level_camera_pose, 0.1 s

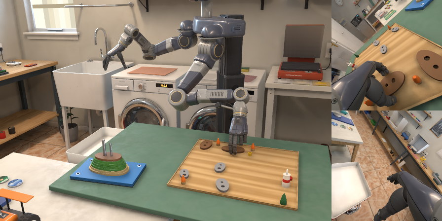R -312 379 1900, 0 100 0, -98 0 -21, 96, tips 15 -12 123, 21 106 124, 4 106 125, -13 107 122, -28 104 102. L 286 637 1304, 2 100 -1, 32 0 95, 67, tips 15 -5 124, 24 -87 125, 6 -87 125, -10 -40 66, -21 -39 60. Base. Camera 657, -1 33 94, 100 3 0
R422595725500600500402500479096t500500500i500500500m500500500r500500500l500500500 L572659576502600499532500595067t500500500i500500500m500500500r500500500l500500500 B500500500

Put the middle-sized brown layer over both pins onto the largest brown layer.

L572660576502600499532500595065t500497500i500502500m500501500r500500499
